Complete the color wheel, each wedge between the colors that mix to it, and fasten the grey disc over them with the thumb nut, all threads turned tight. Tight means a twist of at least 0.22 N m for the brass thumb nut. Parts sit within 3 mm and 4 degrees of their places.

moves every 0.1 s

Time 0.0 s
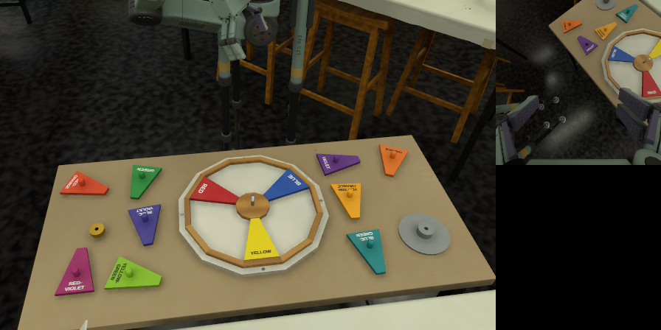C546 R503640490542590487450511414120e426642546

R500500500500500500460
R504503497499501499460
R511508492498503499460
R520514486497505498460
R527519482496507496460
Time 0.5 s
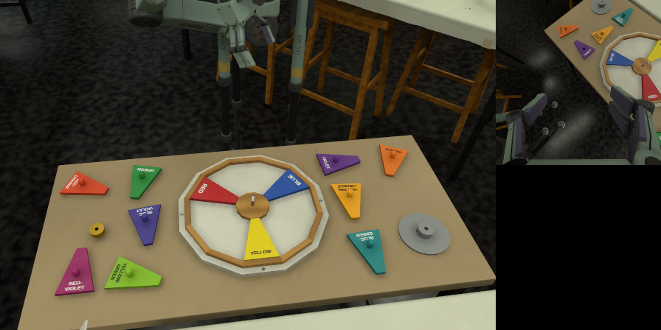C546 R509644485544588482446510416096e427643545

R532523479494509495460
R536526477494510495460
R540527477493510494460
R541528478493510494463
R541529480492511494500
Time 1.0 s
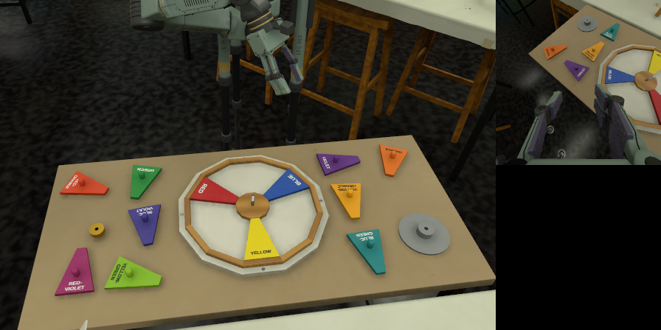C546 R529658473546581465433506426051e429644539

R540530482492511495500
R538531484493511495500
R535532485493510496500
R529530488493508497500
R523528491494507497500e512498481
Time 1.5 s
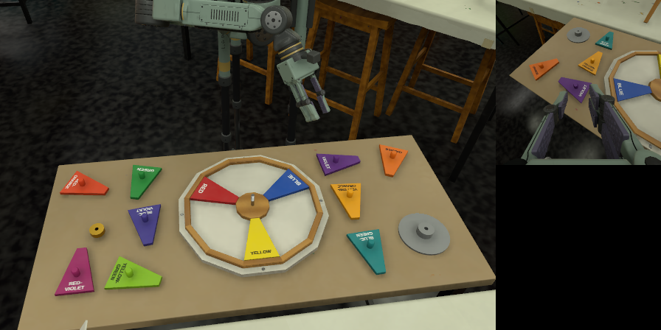C546 R546674466544573448421503438036e435637531

R518525493495506498500e509513476
R513521495496504499500e507516479
R508518496497503500500e506511485
R504513498498502501500e505502492
R502508500
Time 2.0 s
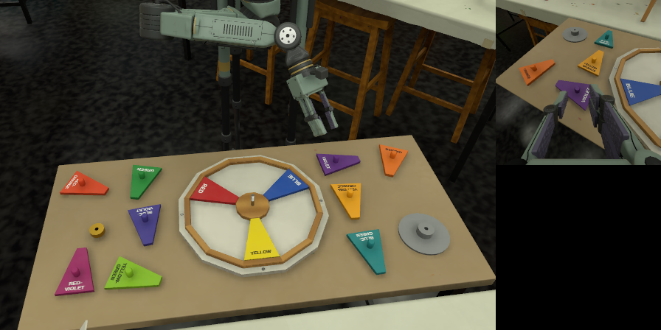C546 R551684464541570441418500443036e439642522

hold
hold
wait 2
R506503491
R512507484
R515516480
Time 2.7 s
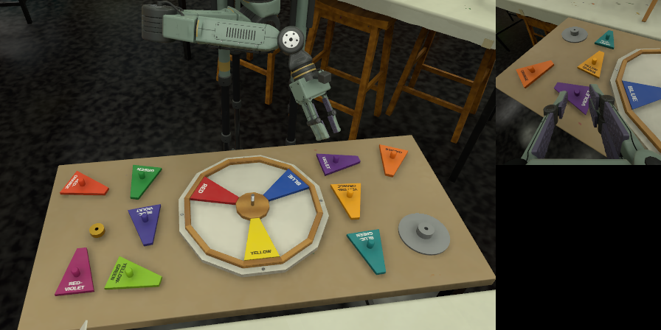C546 R554686460541570441418500443036e441642519

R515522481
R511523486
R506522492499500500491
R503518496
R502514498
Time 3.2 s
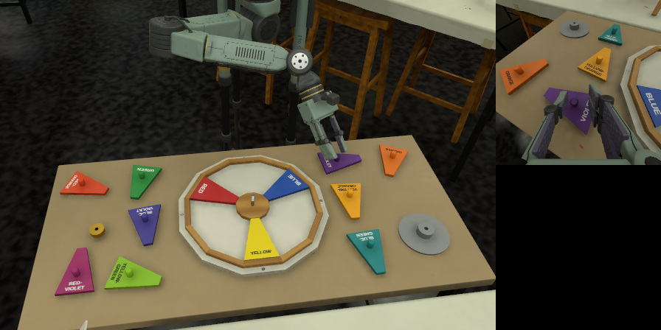C546 R559697454541570441418500443033e446648511

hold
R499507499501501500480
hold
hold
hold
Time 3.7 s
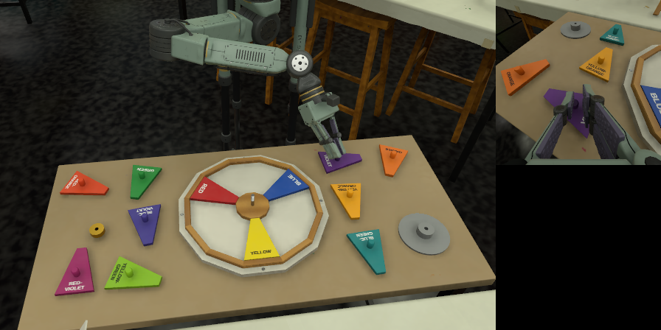C546 R559697454542569441418501443010e446649511

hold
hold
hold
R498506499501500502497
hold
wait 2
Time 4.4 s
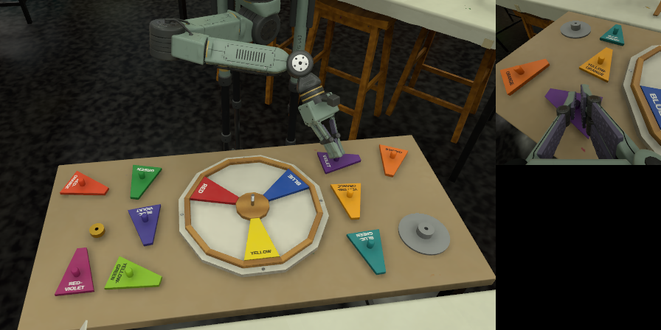C546 R559697454542569441418500443005e446649511

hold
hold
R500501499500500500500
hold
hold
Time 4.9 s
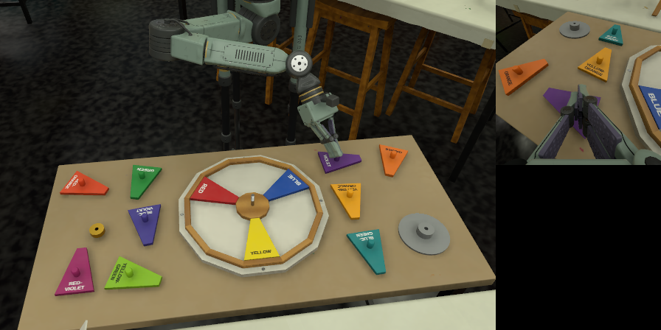C546 R559697453542569440418500443000e446649511

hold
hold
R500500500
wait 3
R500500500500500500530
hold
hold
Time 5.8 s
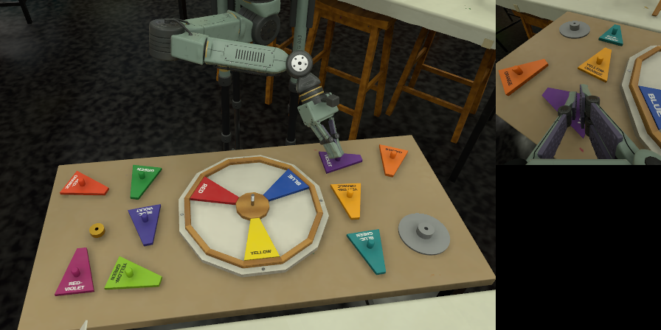C546 R559697453541569441418500443009e446649511

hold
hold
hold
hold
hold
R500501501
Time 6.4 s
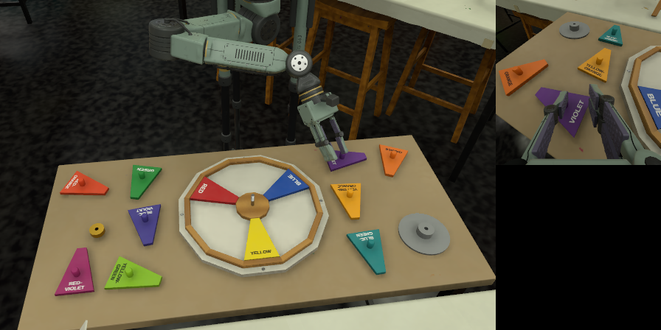C546 R559697453541569440418500443036e446649511

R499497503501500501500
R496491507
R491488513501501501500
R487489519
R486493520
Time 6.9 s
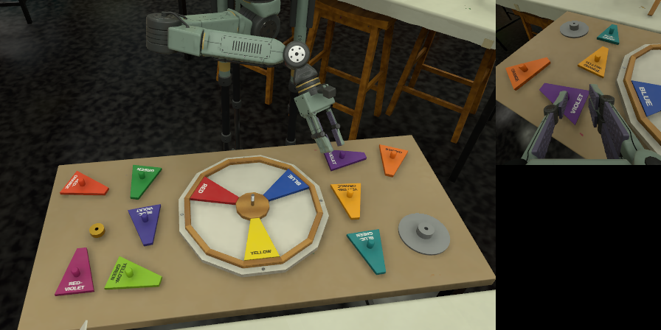C546 R556693458540570441417500444036e443646515

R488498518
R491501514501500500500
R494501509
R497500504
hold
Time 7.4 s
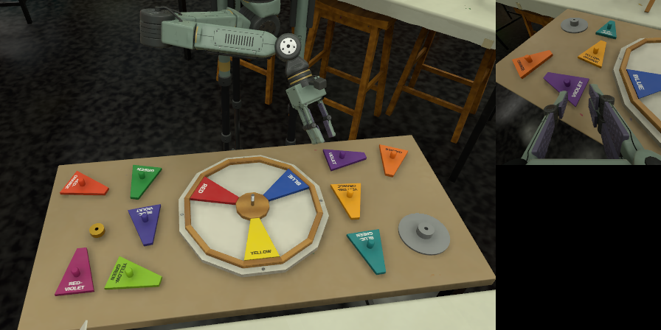C546 R551692465540570441417500444036e438646521

hold
hold
hold
R500492501
R501484503
R503480506
